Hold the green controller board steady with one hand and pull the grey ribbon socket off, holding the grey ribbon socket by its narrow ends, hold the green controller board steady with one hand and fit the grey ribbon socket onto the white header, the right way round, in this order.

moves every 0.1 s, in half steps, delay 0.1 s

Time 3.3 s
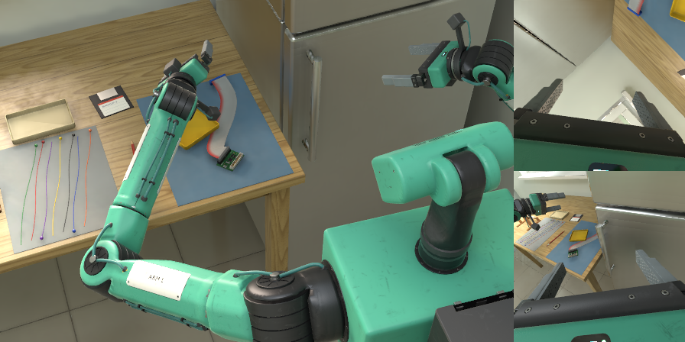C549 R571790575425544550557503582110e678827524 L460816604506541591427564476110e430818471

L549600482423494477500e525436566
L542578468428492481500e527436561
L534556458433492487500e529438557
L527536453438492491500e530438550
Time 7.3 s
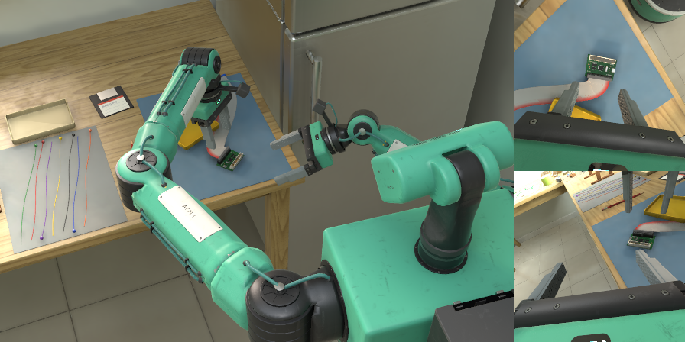C549 R503851557410542486490512599110e630853522 L474853581515598492453500412061e444791495

R475524509499492503500 L503506496
R487512505
R497504502
hold
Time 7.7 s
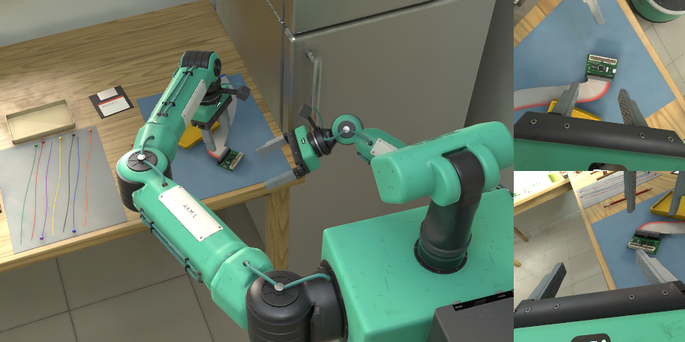C549 R498856559410540481485513598110e625853522 L474854581516598492453500412061e444791495

hold
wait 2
R503496498
L503496496
hold
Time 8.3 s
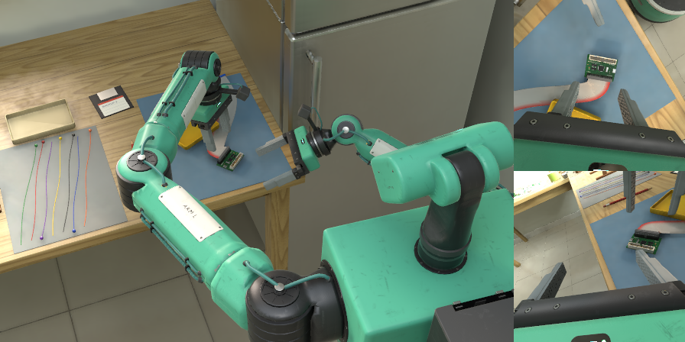C549 R498856559410540482486513598110e626853522 L474854581516598492453500412061e444791495

R501496497
hold
L503498498
R497502502 L505508497
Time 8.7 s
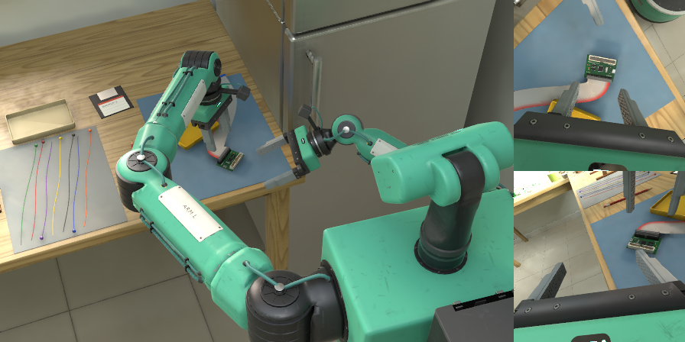C549 R498856559410540482486513598110e626853522 L474854581516598492453500412061e444791495

R488506507 L506524494
R483508510 L506536494
R480510513 L504540495
R481508511 L503536496
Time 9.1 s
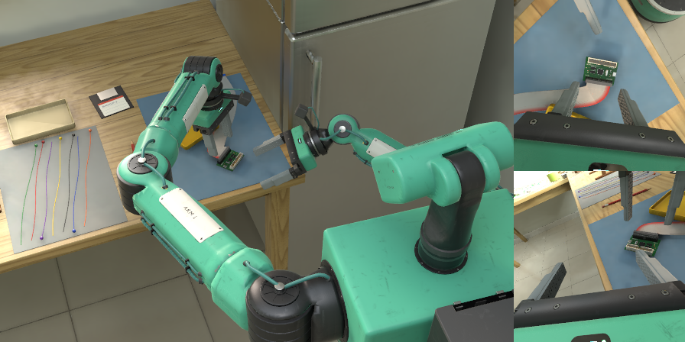C549 R495857561410540482486513598110e622852523 L475860581516598492453500412061e445795495

R486506508 L503530496
R493504504 L503516498
hold
hold
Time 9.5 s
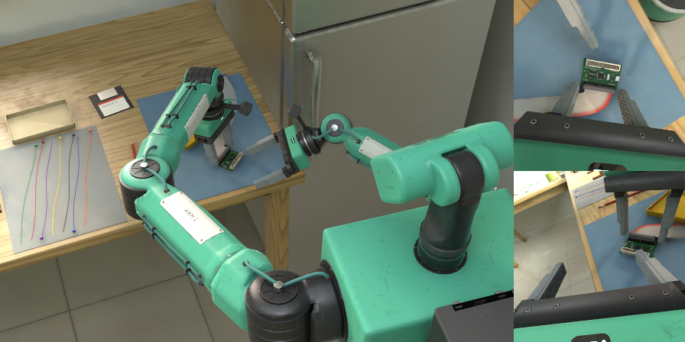C549 R492859563410540482486513598110e619852523 L475865580516598492453500412061e445797495

L501498497501500502460
R502498499 L501498497500500500460
L500498500500500500460
L502500499500500500490
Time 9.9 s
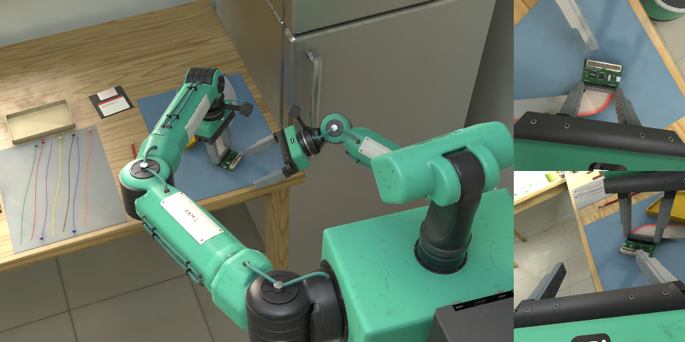C549 R492859563410540482486513598110e619852523 L475865580515598492453500412047e445798494

L502500499500500500490
L502498499500500500490
hold
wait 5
R495500498 L502500499500506500500
